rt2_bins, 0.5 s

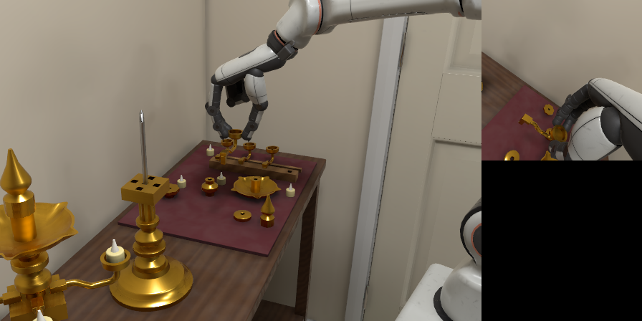R 597 23 943, 4 -1 -100, 96 26 3, 25, tips 21 43 176, 33 89 178, 8 90 178, -14 61 80, -31 60 72. Base. Camera -2 868 1345, 52 -75 -42, -82 -58 2

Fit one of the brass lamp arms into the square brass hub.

0 127 221 157 128 125 128 236 128 128 128 128 128 128 128 128 128 128 128 128 128 128 128 128 128 128
